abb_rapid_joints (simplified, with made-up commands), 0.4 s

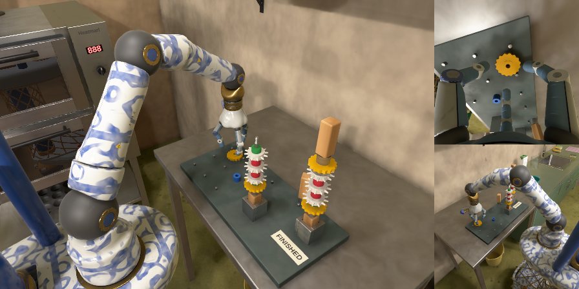R joints -32 36 -15 88 11 57 59, 540 186 76, 0 0 -100, 71 -71 0, 66, tips 0 -42 147, 35 21 147, -35 20 146. Torso joints 571. Base. Camera 94 -488 661, 40 71 -58, 85 -52 -5
MoveAbsJ [-31.8,36.3,-15.3,87.9,10.6,57.4,58.7], v10, fine, tool0;
g_MoveTo 66.2;
Set_thumb [0.0,-41.5,146.5];
Set_index [35.5,20.6,146.6];
Set_middle [-35.4,20.3,146.4];
Set_torso [571.2];
Set_base [0.0,0.0,0.0];

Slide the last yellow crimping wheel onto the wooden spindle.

MoveAbsJ [-31.7,36.7,-15.2,88.1,10.8,56.7,58.7], v20, fine, tool0;
g_MoveTo 66.3;
Set_thumb [0.0,-40.8,146.6];
Set_index [35.6,20.6,146.6];
Set_middle [-35.5,20.0,146.6];
Set_base [-0.1,0.1,0.0];
